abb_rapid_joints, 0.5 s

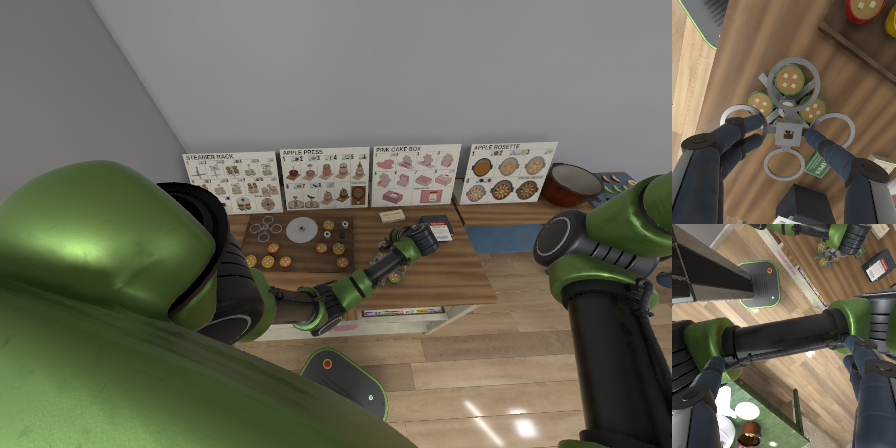R joints -4 76 129 -3 115 2, 274 -203 1500, 0 0 -100, 100 0 0, 126, tips 0 -75 146, 12 74 147, -12 74 147. L joints -25 16 89 -39 -96 -106, 559 76 929, 0 -1 -100, 55 84 -1, 46, tips 0 32 145, 12 -31 147, -12 -31 147. Torso joints 709. Base. Head 33 54. Camera 96 39 1706, 49 32 -81, 54 -84 0
T_ROB_R: MoveAbsJ [-3.9,76.2,129.2,-2.8,114.7,1.9], vmax, fine, tool0;
T_ROB_R: g_MoveTo 126.1;
T_ROB_R: Set_thumb [0.0,-74.8,145.6];
T_ROB_R: Set_index [11.5,73.6,146.7];
T_ROB_R: Set_middle [-11.5,73.6,146.7];
T_ROB_L: MoveAbsJ [-24.9,16.1,88.8,-39.4,-95.8,-105.6], vmax, fine, tool0;
T_ROB_L: g_MoveTo 45.6;
T_ROB_L: Set_thumb [0.0,31.9,145.2];
T_ROB_L: Set_index [11.5,-31.0,146.9];
T_ROB_L: Set_middle [-11.5,-30.5,147.1];
Set_torso [709.4];
Set_base [0.0,0.0,0.0];
Set_head [33.0,54.0];

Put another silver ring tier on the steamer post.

T_ROB_L: MoveAbsJ [-24.9,15.4,80.8,-39.2,-89.0,-100.1], vmax, fine, tool0;
T_ROB_L: g_MoveTo 30.7;
T_ROB_L: Set_thumb [0.0,19.7,142.4];
T_ROB_L: Set_index [11.5,-22.3,145.0];
T_ROB_L: Set_middle [-11.5,-21.7,145.2];
